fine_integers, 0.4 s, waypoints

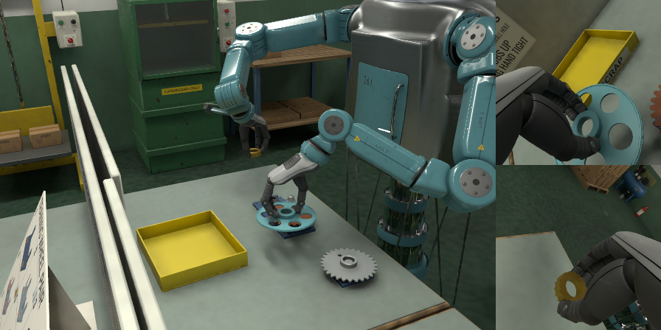R 393 -209 129, -1 0 -100, -88 -48 1, 35, tips 15 22 124, 21 73 125, 4 71 125. L 465 133 121, 0 0 -100, -96 26 0, 35, tips 15 -20 124, 21 -70 126, 4 -70 125. Base. Camera 880 951 624, -34 -85 -39, -92 39 -3
39325,-20905,12886,26939,-16031,-62,3511,1452,2197,12427,2068,7310,12533,429,7107,12482,46469,13297,12125,19053,-24936,-7,3529,1495,-1960,12441,2122,-6981,12561,431,-6998,12497,0,0,0

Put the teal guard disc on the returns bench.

39319,-20907,12913,26938,-16029,-60,1998,1675,4125,11995,2043,5945,12235,468,6521,12328,47770,15445,5660,19078,-24950,4,2044,1625,-3731,12051,2052,-5849,12303,388,-6501,12400,8,-1,0
